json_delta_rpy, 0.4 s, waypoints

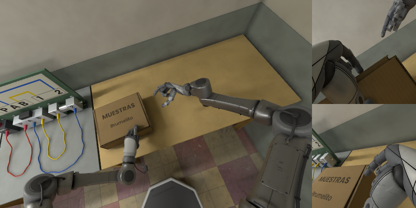R 664 -236 1012, -15 87 -47, 99 13 -7, 46, tips 12 8 133, 16 94 134, 7 47 80, -11 43 71. L 574 -56 914, 70 -33 -64, -58 27 -77, 35, tips 13 -15 126, 16 -85 127, 7 -47 80, -11 -44 72. Base. Camera 319 -173 1693, 43 -5 -90, -37 -92 -12

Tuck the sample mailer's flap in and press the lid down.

{"right": {"position": {"x": 0.3, "y": -2.9, "z": 2.8}, "rotation": {"roll": 0.1, "pitch": 0.0, "yaw": 0.2}, "thumb": {"thumb_x": 0.5, "thumb_y": -0.2, "thumb_z": 0.0}, "index": {"index_x": -0.3, "index_y": 0.1, "index_z": 0.0}, "middle": {"middle_x": 0.0, "middle_y": 0.0, "middle_z": 0.1}, "ring": {"ring_x": 0.0, "ring_y": 0.0, "ring_z": 0.1}}, "left": {"position": {"x": -0.2, "y": 0.3, "z": -12.0}, "rotation": {"roll": 0.1, "pitch": 0.2, "yaw": 0.0}, "grip": 0.31, "thumb": {"thumb_x": 0.0, "thumb_y": -0.9, "thumb_z": -0.2}, "index": {"index_x": 0.1, "index_y": 3.3, "index_z": -0.3}, "middle": {"middle_x": 0.0, "middle_y": 0.0, "middle_z": -0.1}, "ring": {"ring_x": 0.0, "ring_y": 0.0, "ring_z": -0.1}}, "base": {"forward": 0.1, "left": 0.0, "turn_left": 0.0}}
